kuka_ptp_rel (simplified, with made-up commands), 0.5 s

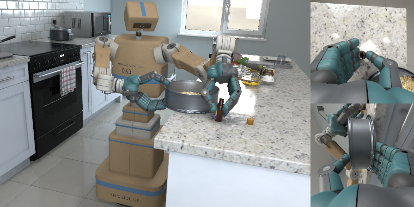R joints 78 -10 39 87 -71 107, 634 325 955, -14 99 -9, 1 -9 -100, 74, tips 0 -51 180, 43 48 184, 14 48 184, -14 48 184, -43 48 184. L joints 70 57 53 -137 88 -97, 772 585 971, 59 7 -80, 11 -99 -1, 18, tips 0 24 180, 43 -19 183, 14 -19 183, -14 -19 183, -43 -19 183. Torso joints 301. Camera 1873 639 1324, -92 -26 -31, -28 96 4

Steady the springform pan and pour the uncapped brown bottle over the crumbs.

R: GRIP(58.5)
L: GRIP(2.6)
